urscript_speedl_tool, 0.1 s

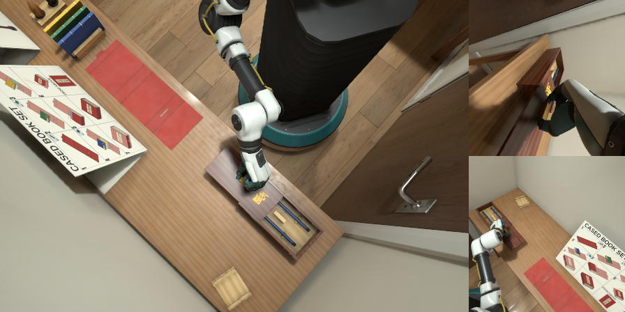R 34 1008 83, -43 79 -44, 74 2 -68, 21, tips 14 21 124, 14 70 125, 6 45 63, -10 43 56, -22 42 51. Base. Camera 1084, 0 99 16, 100 0 0

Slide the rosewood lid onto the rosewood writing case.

speedl(in_tool([-0.009, 0.215, 0.003, 0.00, 0.00, 0.00]), a=5)
rq_move(239)
set_thumb([0.000, 0.000, 0.000])
set_index([0.000, 0.000, 0.000])
set_middle([0.000, 0.000, 0.000])
set_ring([0.000, 0.000, 0.000])
set_little([0.000, 0.000, 0.000])
set_base([0.000, 0.000, 0.00])
